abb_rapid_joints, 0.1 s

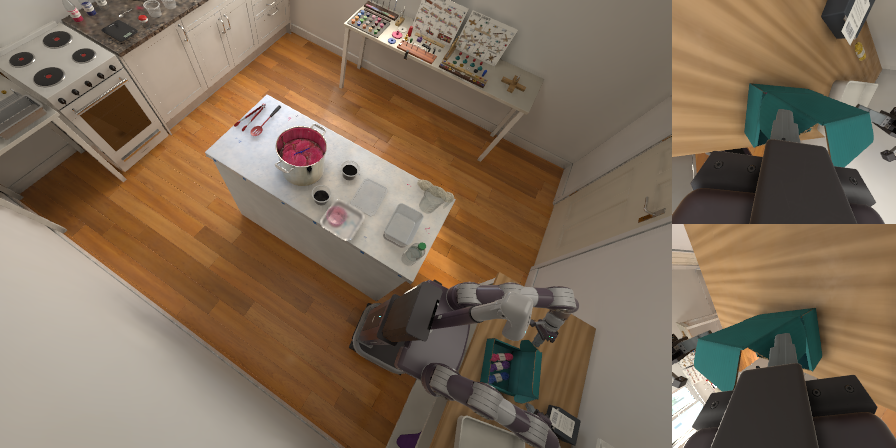R joints 5 31 46 60 50 51 -38, 542 -94 186, 11 59 -80, 1 -81 -59, 0. L joints 18 48 5 95 55 48 -53, 521 196 186, 18 -58 -80, 9 -80 60, 0. Torso joints 778. Base. Camera -472 -309 1635, -11 39 -91, 89 44 8
T_ROB_R: MoveAbsJ [4.6,31.2,45.5,59.7,49.7,51.3,-37.8], vmax, fine, tool0;
T_ROB_R: g_MoveTo 0.0;
T_ROB_L: MoveAbsJ [17.9,47.8,5.0,94.9,54.7,47.8,-52.7], vmax, fine, tool0;
T_ROB_L: g_MoveTo 0.0;
Set_torso [777.7];
Set_base [0.0,0.0,0.0];

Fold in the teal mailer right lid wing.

T_ROB_R: MoveAbsJ [2.6,30.4,46.4,60.3,51.1,49.7,-38.3], vmax, fine, tool0;
T_ROB_L: MoveAbsJ [17.1,46.5,6.2,96.8,57.8,47.0,-54.9], vmax, fine, tool0;
Set_base [0.1,0.0,0.0];
